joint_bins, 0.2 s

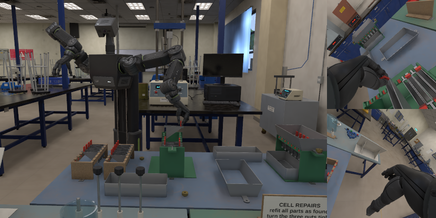R joints 143 23 -116 127 -89 66 -80, 410 -25 496, 0 0 -100, 100 0 0, 81, tips 13 -10 103, 18 89 104, 3 90 105, -11 90 102, -24 88 86. L joints 45 113 -82 102 71 -66 126, 208 655 260, 9 -11 -99, 53 -83 14, 1, tips 12 -31 105, 20 -44 106, 5 -46 105, -9 -36 47, -18 -35 42. Torso joints 913. Base. Camera 1379 1298 562, -83 -53 -17, -54 84 1

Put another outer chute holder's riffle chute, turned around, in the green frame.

128 128 128 128 128 128 128 255 128 128 128 128 128 128 128 128 128 128 128 128 128 128 128 125 112 120 116 125 135 147 0 128 128 128 128 128 128 128 128 128 128 128 128 128 128 128 128 128 128 128
